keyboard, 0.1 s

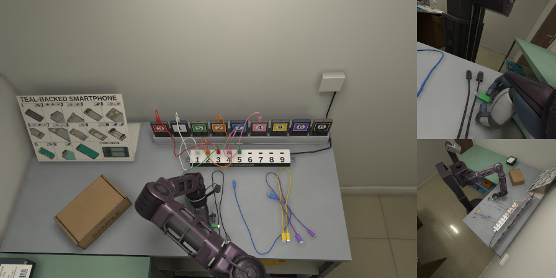R -83 1243 380, 37 93 -6, -17 0 -99, 9, tips 15 23 90, 15 54 91, 6 37 62, -9 34 56, -18 33 50. Base. Camera 1240, -7 85 52, 100 8 0

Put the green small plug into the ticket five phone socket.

> x1 thumb -1 3 0 index 1 -2 0
